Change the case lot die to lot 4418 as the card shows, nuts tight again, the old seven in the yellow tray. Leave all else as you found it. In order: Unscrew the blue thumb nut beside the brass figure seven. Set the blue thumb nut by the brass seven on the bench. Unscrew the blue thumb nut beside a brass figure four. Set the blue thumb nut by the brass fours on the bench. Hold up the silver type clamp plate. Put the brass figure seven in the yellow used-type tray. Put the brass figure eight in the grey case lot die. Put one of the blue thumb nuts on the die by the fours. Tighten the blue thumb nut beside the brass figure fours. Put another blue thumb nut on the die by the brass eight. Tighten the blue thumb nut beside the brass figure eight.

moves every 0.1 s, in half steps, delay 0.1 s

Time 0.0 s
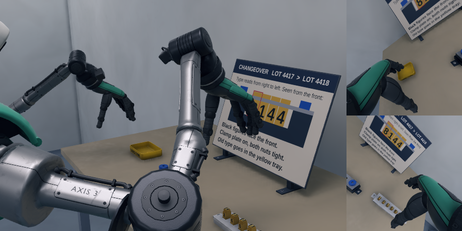C515 R525567458499600501580500559096t515488623i521606624m504606625r487607622l472604602e493566373 L453586560500600499419500441096t515512623i521394624m504394625r487393622l472396602e360582549

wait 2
Ri501500500r500489501l500498501
Ri502500500m501500500r500458494l502476507
Ri502500500m502500500r502437467l506446496
Rm502500500r503450448l507439468
Rr502477457l505462455
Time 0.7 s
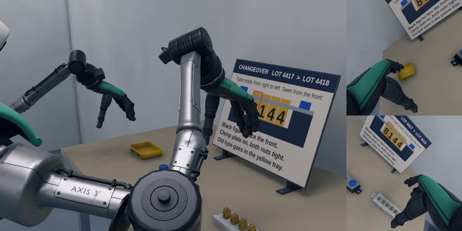C515 R525567458499600501580500559096t515488623i523605624m505606625r488562613l474576609e493566373 L453586560500600499419500441096t515512623i521394624m504394625r487393622l472396602e360582549

Rl501489465
Rl500500486
Rr500500498l501500497
Rr500500498l501500498
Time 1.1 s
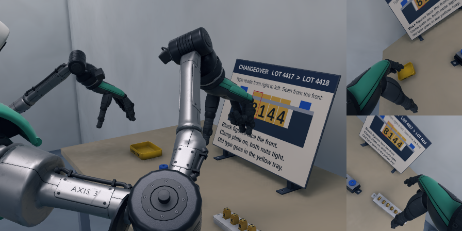C515 R525567458499600500580500559096t515488623i523606624m506606625r490539570l478538563e493566373 L453586560500600499419500441096t515512623i521394624m504394625r487393622l472396602e360582549

Rr500500498 Li501500500r500511501l500502501
Rr500500498 Li502500500m501500500r500542494l502524507
Rl500500499 Li502500500m502500500r502563467l506554496
Lr503551448l507561468
Rr500501499l500501499 Lr502523457l505538455
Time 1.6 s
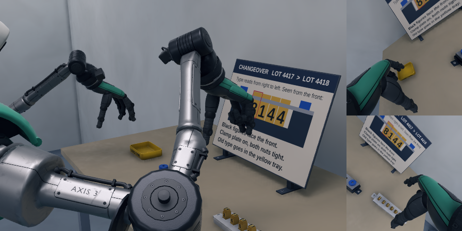C515 R525567458499600500580500559096t515488623i523606624m506606625r490539568l479538561e493566373 L453586560500600499419500441096t515512623i523395624m505394625r488438613l474424609e360582549

Ll501511465
Rr500501499 Ll500500486
Lr500500498l501500497
Lr500500498l501500498 B501504498
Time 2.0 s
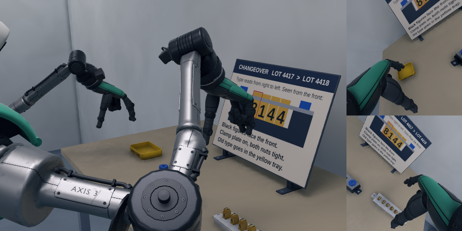C515 R525567458499600500580500559096t515488623i523606624m506606625r490540567l479539560e493566373 L453586560500600499419500441096t515512623i523394624m506394625r490461570l478462563e360582549

Lr500500498 B505514494
Lr500500498 B510527489
Ll500500499 B516540484
B520550479
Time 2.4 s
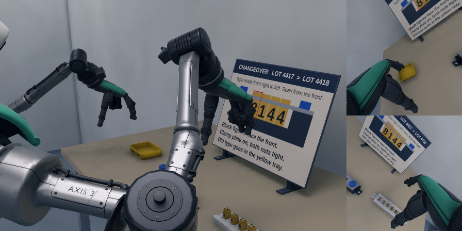C515 R524567459499600501581500558096t515488623i523606624m506606625r490540567l479539560e491566377 L454586563500600500418500442096t515512623i523394624m506394625r490461568l479462561e360582555

Lr500499499l500499499 B523558476
B523561475
Lr500499499 B523561475
B522556476
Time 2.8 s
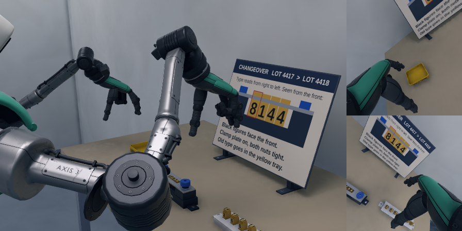C515 R520567475499600501585500553096t515488623i523606624m506606625r490540567l479539560e482566393 L456586582500600499415500447096t515512623i523394624m506394625r490460567l479461560e362582579

L500498498 B519548480
B515538484
B509525490
hold
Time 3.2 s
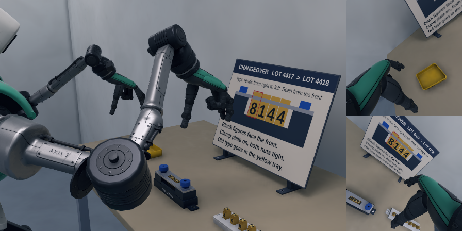C515 R517567488500600500588500548096t515488623i523606624m506606625r490540567l479539560e474566408 L459587599500600499412499452096t515512623i523394624m506394625r490460567l479461560e365582600

hold
hold
hold
hold
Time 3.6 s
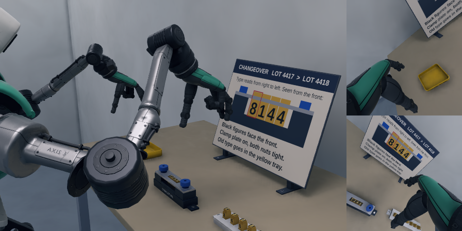C515 R516567488500600501588500547096t515488623i523606624m506606625r490540567l479539560e473566410 L459586600500600500412500453096t515512623i523394624m506394625r490460567l479461560e366582603

hold
R498498500
hold
hold
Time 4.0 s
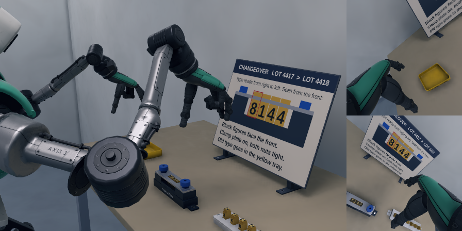C515 R516567490499600500588500547096t515488623i523606624m506606625r490540567l479539560e473566410 L459586601500600499412499453096t515512623i523394624m506394625r490460567l479461560e366582603

hold
hold
R500500502
R497502505503500503500
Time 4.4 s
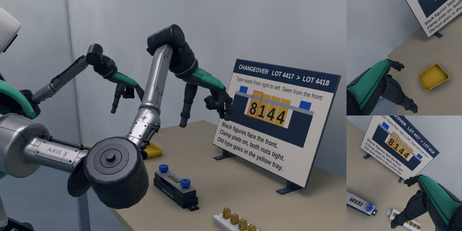C515 R516567489499600501588500547096t515488623i523606624m506606625r490540567l479539560e473566410 L459586600500600499412500453096t515512623i523394624m506394625r490460567l479461560e366582603

R492506515508500508500
R485512527513500513500e501504504
R478518540519502517500e501504504
R471522553523502524500e501508506
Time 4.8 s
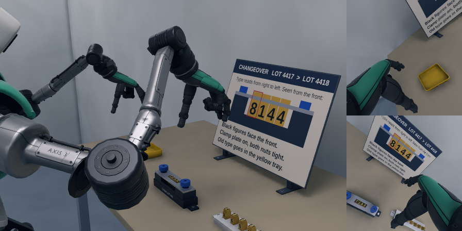C515 R515569492495600505588502547096t515488623i523606624m506606625r490540567l479539560e473567410 L459586600500600500412500453096t515512623i523394624m506394625r490460567l479461560e366582603

R463522561530504532500e502512511
R457522568534506539500e502514511
R448522574536508548500e500516508
R440518580538510556500e501516513
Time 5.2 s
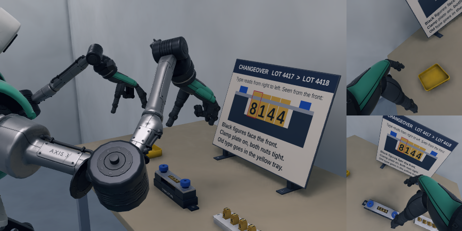C515 R507573505475594524588511546096t515488623i523606624m506606625r490540567l479539560e473569412 L459586600500600499412500453096t515512623i523394624m506394625r490460567l479461560e366582603

R433510585540514567500e500520516
R431504584541518578500e498524516
R433494585539522589500e498524516
R436486581536526601500e498526516
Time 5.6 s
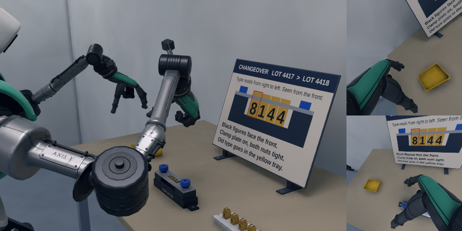C515 R493574522443565550581537545096t515488623i523606624m506606625r490540567l479539560e473573415 L459586600500600499412500453096t515512623i523394624m506394625r490460567l479461560e366582603

R444476579531530612500e496530518
R458472574527532623500e493532519
R475470570520534634500e493532519
R495476565513534645500e492534519
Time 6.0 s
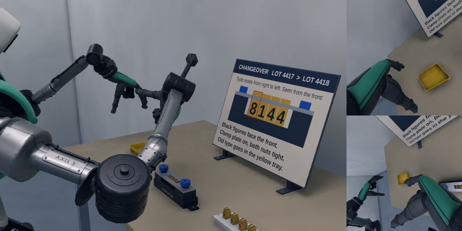C515 R482567539430500572546577545096t515488623i523606624m506606625r490540567l479539560e473578419 L460586600500600500412500453096t515512623i523394624m506394625r490460567l479461560e366582603

R513484559507532654500e491534521
R520490556502526659500e491528521
R510496552496516657500e495520521
R501500549491508654500e499512522
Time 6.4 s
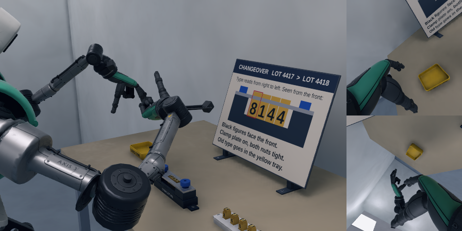C515 R485562552481444581467581548096t515488623i523606624m506606625r490540567l479539560e471584423 L460586600500600499412500453096t515512623i523394624m506394625r490460567l479461560e366582603

R492514550487504653500e501508523
R491534549480502656500e503504523
R493550546476502657500e503504523
R511552540475512652500e503500523
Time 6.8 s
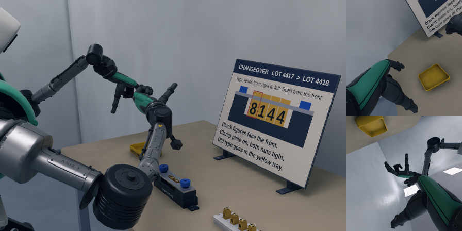C515 R487565562540464584413513547096t515488623i523606624m506606625r490540567l479539560e472585428 L459586600500600499412500453096t515512623i523394624m506394625r490460567l479461560e366582603

R528542529474524638500e509488523
R537528519474534621500e516470520
R532528505472538609500e519460517
R526524496475542599500e519454517
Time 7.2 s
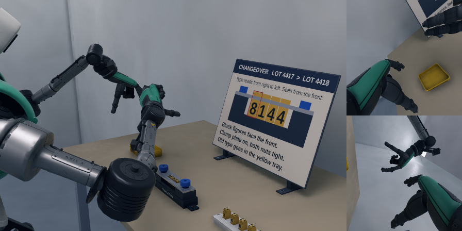C515 R492578568556530577444446562096t515488623i523606624m506606625r490540567l479539560e474583432 L459586600500600499412499453096t515512623i523394624m506394625r490460567l479461560e366582603

R518530484476546593500e517452514
R510532476477550587500e515452516
R506532466479556581500e513452513
R502530457479558573500e513452513
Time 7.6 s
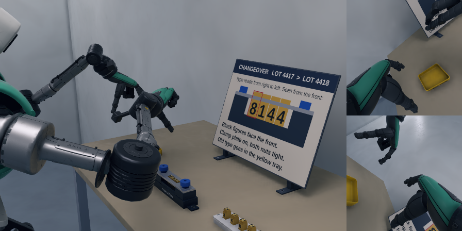C515 R495585565541574553507439579096t515488623i523606624m506606625r490540567l479539560e477574435 L459586600500600499412500453096t515512623i523394624m506394625r490460567l479461560e366582603

R497528450481560565500e511454513
R496524446480562557500e509454512
R495520441482564549500e506456510
R494514437482562541500e504458507
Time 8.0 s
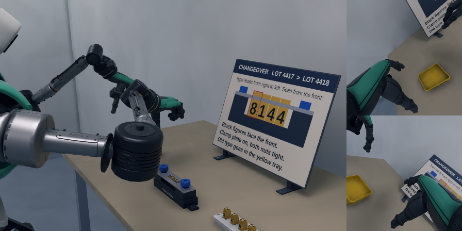C515 R494592555518594530562466570096t515488623i523606624m506606625r490540567l479539560e479565438 L459586600500600499412500453096t515512623i523394624m506394625r490460567l479461560e366582603

R493508435482560533500e504460509
R493506435484558525500e504462511
R494502437483556519500e502464509
R495496441485550513500e500468508
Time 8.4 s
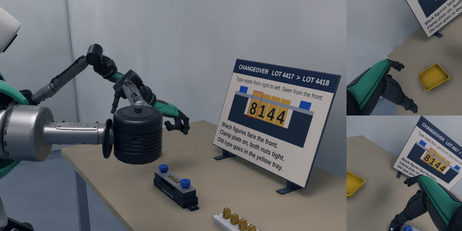C515 R491595541504599515592491539096t515488623i523606624m506606625r490540567l479539560e480558439 L459586600500600499412499453096t515512623i523394624m506394625r490460567l479461560e366582603

R494492445486546509500e500470508
R493492449488540506500e500476508
R496492456489534504500e500476502
R498492463491528502500
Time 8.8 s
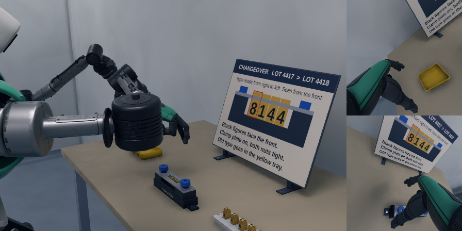C515 R490594529500600506600500507096t515488623i523606624m506606625r490540567l479539560e480552440 L459586600500600499412499453096t515512623i523394624m506394625r490460567l479461560e366582603

R497490470492524500500
R497494477494518501500
R499494485496510499500
R500498492498504500500e500492500
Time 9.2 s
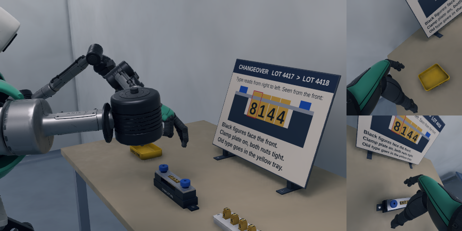C515 R489593523500600501600500490096t515488623i523606624m506606625r490540567l479539560e480550440 L459586600500600499412500453096t515512623i523394624m506394625r490460567l479461560e366582603

R500498498
hold
hold
hold
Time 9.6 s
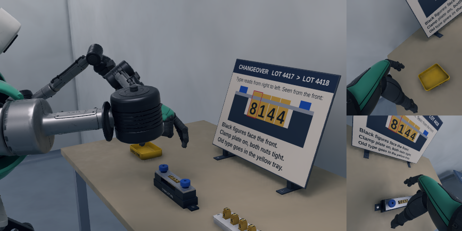C515 R489593522500600500599500488096t515488623i523606624m506606625r490540567l479539560e480549440 L459586600500600499412500453096t515512623i523394624m506394625r490460566l479461560e366582603

R498506500500516500500t500503501i500494501m500497500e499490514
R498512500500532500500t500508501i500489501m500492500e497482528
R498520500500552500500t500512501i500486501m500488500e493470548
R498526500500570502500t500512500i501488500m500488500e488460559
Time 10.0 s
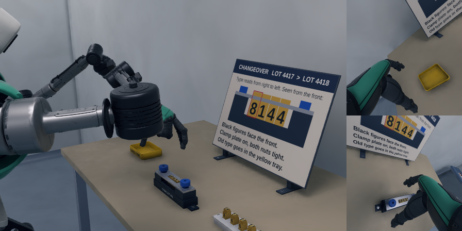C515 R489594522500600500598500478095t515491624i523599625m506603625r490540567l479539560e480547443 L459586600500600500412500453096t515512623i523394624m506394625r490460566l479461560e366582603

R499534498500588502500t500511500i501489500m500488500e481452574
R499540498500602502500t500512500i500489500m500488500e473448580
R499542498500608500500t500514500i500488500m500488500e468456583
R499540498500608500500t500512500i500490500m500488500e471476571
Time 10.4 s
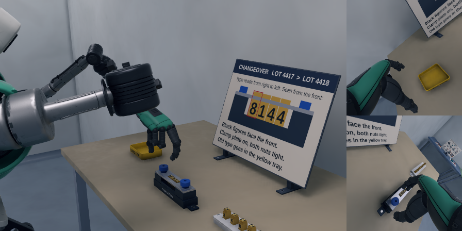C515 R489601521499600500570500429064t515506624i524584626m506587625r490540567l479539560e476538456 L459586600500600500412500453096t515512623i523394624m506394625r490460567l479461560e366582603

R499536498500592500500t500509500i500495500m500494500e478496557
R500530500500570500500t500502500i500497500m500495500e482498541
R500524500500548502500t500502500m500497500e475476535
R500514498500532502500t500502500i500497500r500500499l500500499e469460534 Le500500500
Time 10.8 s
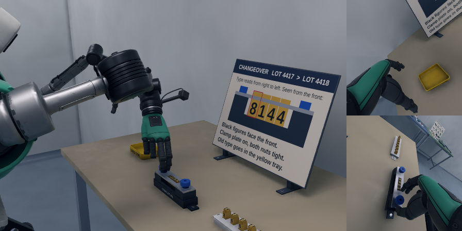C515 R488608521500600499514499401042t515518624i524574626m506576625r490540567l479539560e472535468 L460586600500600500412499453096t515512623i523394624m506394625r490460567l479461560e366582603

R500506498502516500500t501513498i499493499m500494499r500500497l500500498e478468524
Rt500502500i500499500m500498500r500500499l500500499
Rt500498500i500502500m500501500r500500501l500500501
hold
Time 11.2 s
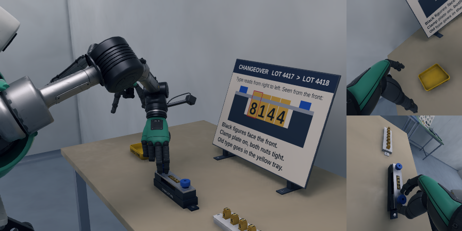C515 R489610521500600500499500400030t516525624i523569625m506571625r490540565l478539559e467530472 L459586601500600499412500453096t515512623i523394624m506394625r490460567l479461560e366581603

R500498500i500502500
hold
hold
R498498500
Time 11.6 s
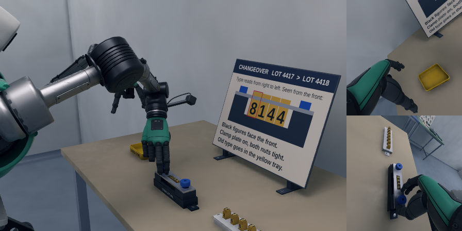C515 R489610521500600500499500400038t515520624i524573625m506574625r490540566l478539560e467530472 L460586600500600499412499453096t515512623i523394624m506394625r490460567l479461560e366581603

hold
R500498500
R500498500
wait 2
R499498504t500505500i500495500m500495500
R499496506
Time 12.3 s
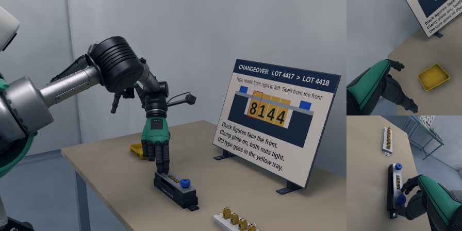C515 R488610521500600500499500400038t515520624i524573625m506574625r490540566l478539560e467530472 L459586600500600499412500453096t515512623i523394624m506394625r490460567l479461560e366581603

R497498503500498500500i500495500m500495500
Rt500504500i500495500m500495500
R500498500500496500500i500495500m500495500
R500498500500496500500t500503500i500495500m500495500
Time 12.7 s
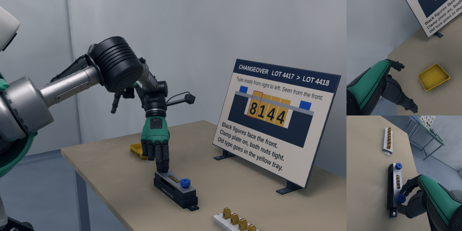C515 R488610522500600500500500400025t515526624i524566626m506567625r490540566l478539560e467530473 L459586600500600499412500453096t515512623i523394624m506394625r490460567l479461560e366581603

R500498500500492500500t500504500i500500499m500495500
R500500500500490498500i500500499m500495500
R500500500500480498500t500505499i499495499m500498499r500500499l501500499
R500500500498466500500t501514496i499489498m500493497r500500497l501500497
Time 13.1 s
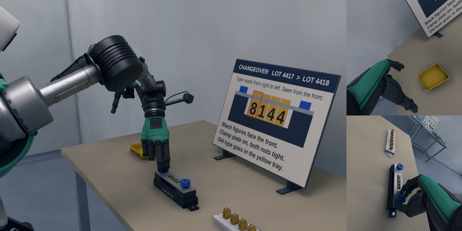C515 R488610522500600500506500400022t516528625i524566625m506563626r490540566l478539560e467529472 L459586600500600499412500453096t515512623i523394624m506394625r490460567l479461560e366581603

R500502498498430500500t502523492i498485496m500489494e506484475
R500502498500396500500t501521493m500490495r500500497l501500497e523492446
R500502498500376500500t501522492r500500497l501500497e537506420
R500500498500372500500t501524491i498485495m499489495r500500497
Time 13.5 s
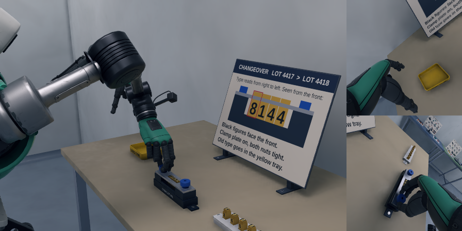C515 R488610521500600500557500418018t516530624i524564626m506562625r490540563l479539556e469527467 L459586601500600499412499453096t515512623i523394624m506394625r490460567l479461560e366582603

R500502498500372500500t501525490r500500497l500500498
R499502498500372500500r500500497l500500498e512476398
R498502500500372498500i497485495l500500498
R498500500500372500500r500501498l500501498e505496384
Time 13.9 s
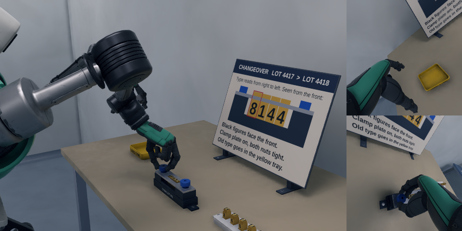C515 R489610521500600500600500492017t516530624i525564625m505562625r490540559l479540554e473525449 L459586600500600499412500453096t515512623i523394624m506394625r490460567l479461560e366582603

R496500499500372500500e508532379
R496500499502376500500
R496500499502392500500t503524491m500487494r500501499l500501499
R496500499502412500500e493510453
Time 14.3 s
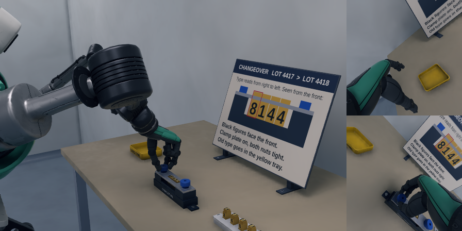C515 R489610521500600499570500571017t514531623i525564626m505563625r490540558l479541552e474528426 L460586600500600499412499453096t515512623i523394624m506394625r490460567l479461560e366582603

R496500501500424500500
R496498501502430500500r499501499l500501499
R496498499501430502500
R498498500501430502500
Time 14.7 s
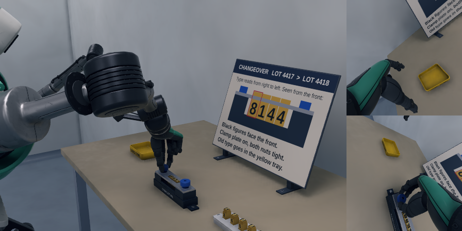C515 R489610521501600499524500597017t514531623i525563626m505563625r490542557l478542551e473531419 L460586600500600499412499453096t515512623i523394624m506394625r490460567l479461560e366582603

R498498500500428502500t504524491r500501499
R498500500498420500500
R496500499498408500500
R496500499498394500500e520544564
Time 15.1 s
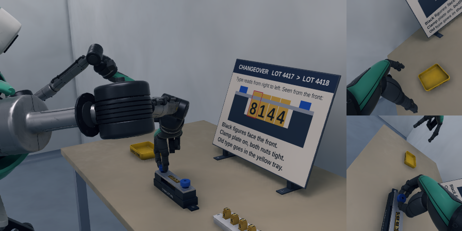C515 R489610521501600499472501596017t515531623i525563626m505563625r490542556l478542551e476541419 L460586600500600500412500453096t515512623i523394624m506394625r490460567l479461560e366582603

R498500500498382501500
R497500497498374501500e511522609
R497500497498372500500
R497500497499372498500e494508624
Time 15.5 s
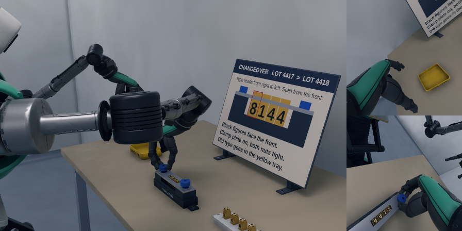C515 R489610521500600500411500545017t515530624i525563625m505562625r490543556l478542551e480549435 L460586601500600500412500453096t515512623i523394624m506394625r490460567l479461560e366582603

R499502498498372500500
R499500496497370497500m501489495r500501500e476496611
R499500496497370497500
R499500496497394497500
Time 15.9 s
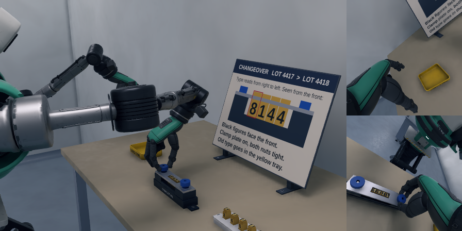C515 R488610522499600501409500459018t515529624i524562625m506562624r490543556l478542551e477550458 L460586601500600500412500453096t515512623i523394624m506394625r490460567l479461560e366582603

R501500496497440497500e488490532
hold
hold
hold
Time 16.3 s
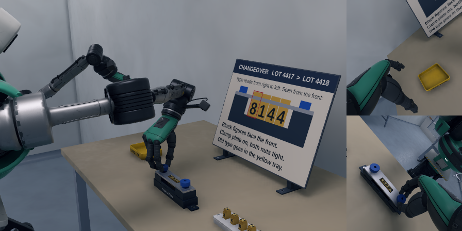C515 R488610522499600500431500428018t516529624i525562625m506561624r490543556l478542551e475549466 L459586600500600499412499453096t515512623i523394624m506394625r490460566l479461560e366582603

R502500499499506498500t502522493i497489496m500492497
R502498500499512498500t501508498i499496499m500497499
R502498500500522498500t500499500i500501500m500501500
R502498500500538498500t500499500
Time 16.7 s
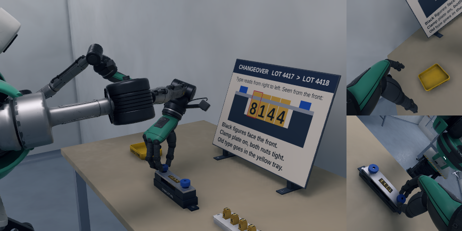C515 R488610522500600500427500432019t516528624i525563626m507562625r490543556l478542551e474549466 L459586600500600499412500453096t515512623i523394624m506394625r490460566l479461560e366582603

R500500498500574500500t500498500i500501500m500501500e515504460
R500500498502606500500t501498500i500502500m500501500
R503500497502626500500t501496500i500504500m500503500e527502402
R500498498502630500500
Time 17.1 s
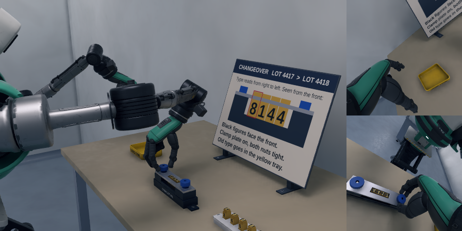C515 R488610522501600500402501480024t516525624i525565626m507564625r490543556l478542551e477550459 L459586601500600499412499453096t515512623i523394624m506394625r490460567l479461560e366582603

R500496498501630502500t500499500m500503500e513492376
R499496498503630503500i500501500r500499502l500499501
R500498498504630501500i499501500m500502500r500498504l500499503e492476377
R498498500504626501500t499501500r500497505l501498506
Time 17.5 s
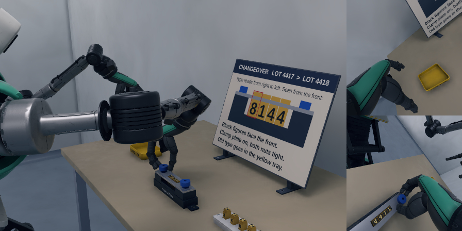C515 R488610521500600498423501564030t516523624i525569626m507568625r490543557l478542551e480549436 L459586600500600499412499453096t515512623i523394624m506394625r490460567l479461560e366582603

R498498500504612501500m500501500r500499506l501499504
R496498499504596501500m500501500e481448450
R498496501504584501500r500501503l500500502
R498496501502576500500r500500502e479424491
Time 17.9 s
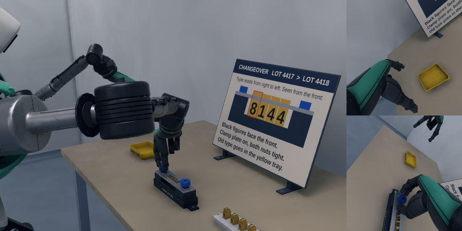C515 R489610521500600499487501599030t515524624i524569626m507569625r490541563l479540556e476541419 L459586600500600499412500453096t515512623i523394624m506394625r490460567l479461560e366582603

R496500499502570500500r500500502e485446501
R496500499500568500500l500500502e494480499
R496502499500570502500r500499501e505516497
R500502500500584500500e518550504
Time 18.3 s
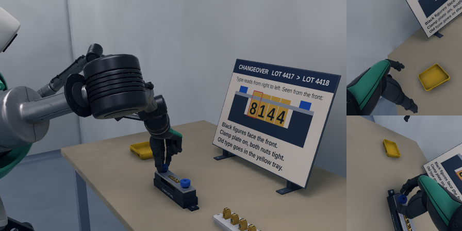C515 R488610521500600499535501594030t515524624i524569626m507569625r490541565l478540558e474531418 L459586600500600499412500453096t515512623i523394624m506394625r490460566l479461560e366582603

R502500499500600500500l501499501
R502500499500614500500
R502498500498622500500
R501500502498628500500e512498616
